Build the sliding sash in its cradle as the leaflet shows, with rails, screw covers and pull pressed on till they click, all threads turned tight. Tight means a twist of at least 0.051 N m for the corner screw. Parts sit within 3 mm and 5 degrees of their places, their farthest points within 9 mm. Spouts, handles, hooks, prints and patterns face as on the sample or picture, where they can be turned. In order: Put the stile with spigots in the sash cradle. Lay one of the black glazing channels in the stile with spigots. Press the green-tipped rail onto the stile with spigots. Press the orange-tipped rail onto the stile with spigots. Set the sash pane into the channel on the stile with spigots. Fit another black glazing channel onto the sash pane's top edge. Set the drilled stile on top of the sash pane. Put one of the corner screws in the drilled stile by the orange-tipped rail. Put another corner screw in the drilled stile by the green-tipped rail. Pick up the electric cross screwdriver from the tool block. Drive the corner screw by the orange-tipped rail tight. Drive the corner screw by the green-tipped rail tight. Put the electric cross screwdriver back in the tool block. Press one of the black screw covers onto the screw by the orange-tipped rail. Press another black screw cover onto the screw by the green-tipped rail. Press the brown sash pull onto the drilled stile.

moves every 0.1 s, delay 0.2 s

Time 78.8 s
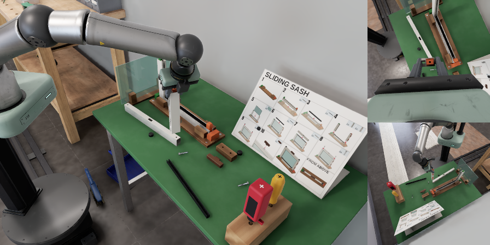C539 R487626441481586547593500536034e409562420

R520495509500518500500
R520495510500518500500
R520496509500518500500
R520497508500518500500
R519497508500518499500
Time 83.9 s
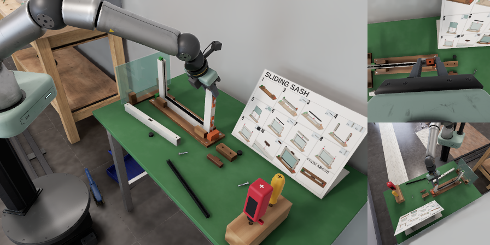C539 R521634455539586533564501423034e411556434

hold
hold
hold
hold
hold
hold
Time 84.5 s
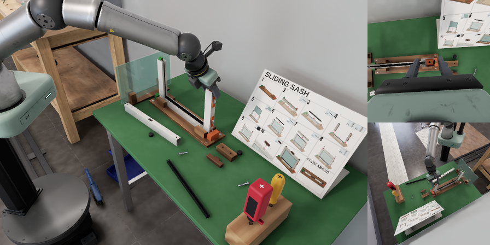C539 R520634455538586533564501423048e411557434

R500500501
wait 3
R496490497
R491481495
R482479502
R474483514
R468487526
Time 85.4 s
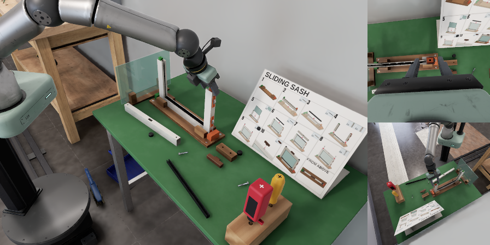C539 R519629454538586533564501423048e409553434

R464492534500500500474
R463495539
R464497539
R465499540
R465499540
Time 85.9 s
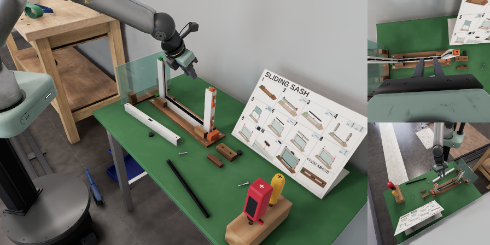C539 R501623468539586533564501423022e396536439

R465499540
R465501541
R465502541
R466502541
R466503541
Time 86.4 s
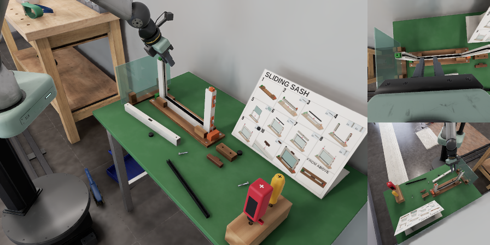C539 R481623491539586533564501423022e385524449

R466505541499500500500
R467506540
R468508541
R471509537
R475510533
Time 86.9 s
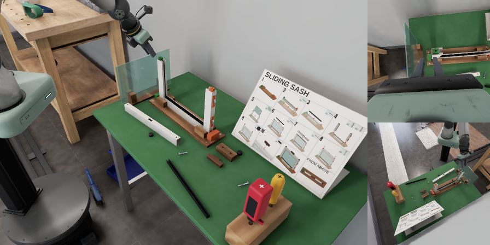C539 R462625514539586532563500423022e376519462

R482509524
R488508516
R494505508
hold
hold
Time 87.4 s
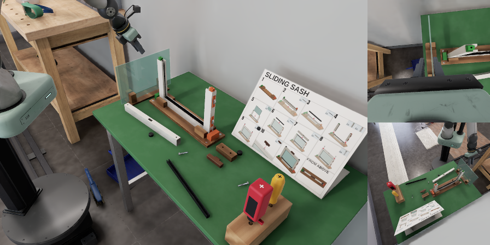C539 R450630529539587532563500423022e372518473

hold
R504504494
R507509489
R507515493
R505520500
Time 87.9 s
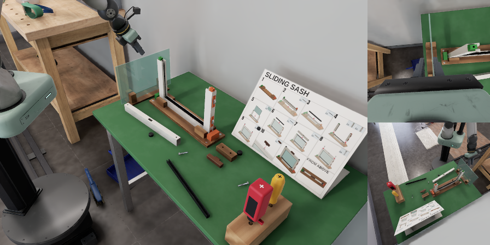C539 R451631528539587532563500423022e373518473

R505520503
R504518503
R503514503
R502511502
R501506501
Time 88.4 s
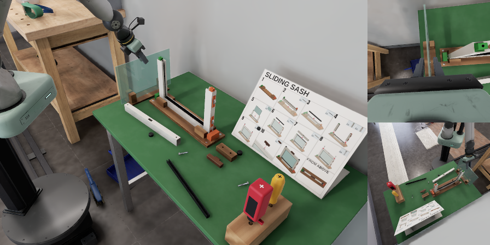C539 R453641528538587532564500423022e381523474

hold
R500500500
R500500500500500500478
hold
hold
hold
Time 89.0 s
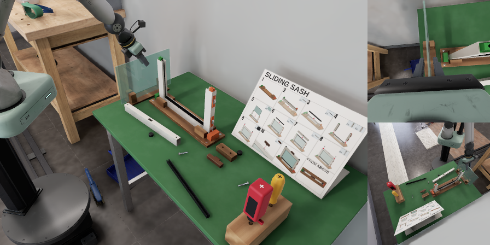C539 R454644529539587532564500423020e383525475

hold
hold
R500491500
R500482500
R500475500
R500474500
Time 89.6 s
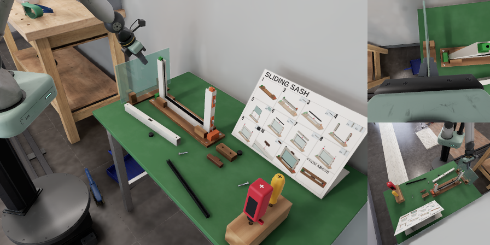C539 R454643529538587532564500423004e382524475

R500473502500501499500
R499473503500503500500
R497470507500508500500
R496465509500513499500
R497460509500516499500
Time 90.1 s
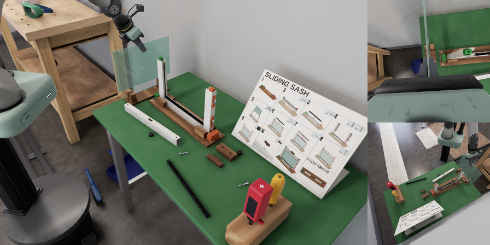C539 R453629529539587531562500421004e373519474

R500458505500518500500
R504460501501518499500
R507463497501518499500
R510466492500518500500
R513469489500518500500
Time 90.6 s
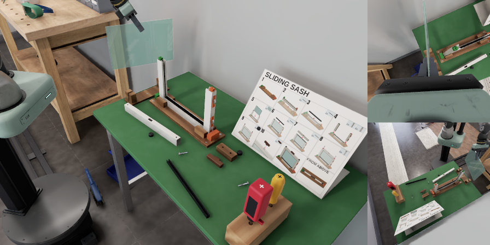C539 R453606532547587516532500405004e358514480

R515473485500518499500
R517476481500518499500
R520478478500518499500
R522480476500518499500
R523484474500517500500
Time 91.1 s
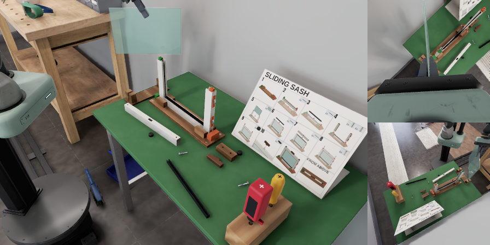C539 R462590524550587498496499400004e356514482

R524487472500517500500
R525490469500518499500
R526492467500518499500
R528495467500518500500
R528498466500518500500
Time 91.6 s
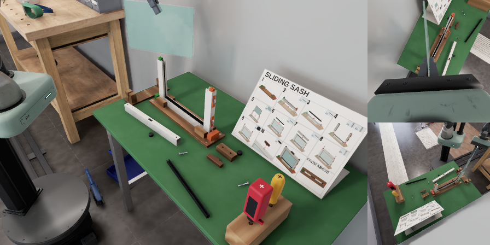C539 R474583510547587482465499406004e364518486

R528502466500518499500
R527503466500517499500
R525505469500516499500
R522506473499514499500
R516506481499510500500
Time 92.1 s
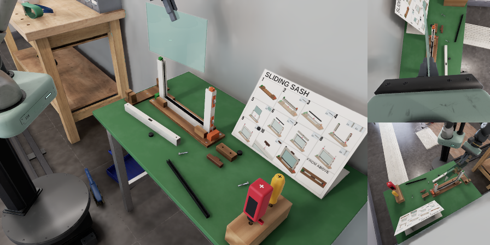C539 R491584489537587467433500426004e379527490

R511504487500507500500
R505501493
R501499498
hold
hold
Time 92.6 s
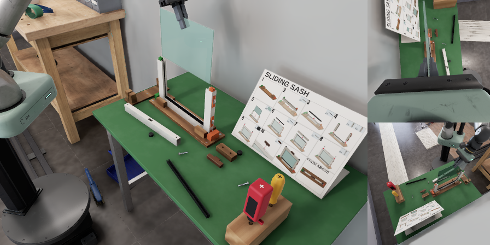C539 R497586481531587461423500437004e389535490

R499501501499500499500
R498503502497500498500
R497505503497500498500
R498506503
R499507501499500499500
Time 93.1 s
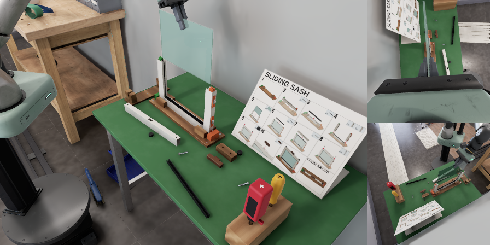C539 R497588482533585459423500436004e388534491

R499508500
R498506502500500500500
R498503502
R499503500501500501500
R501504498502500502500
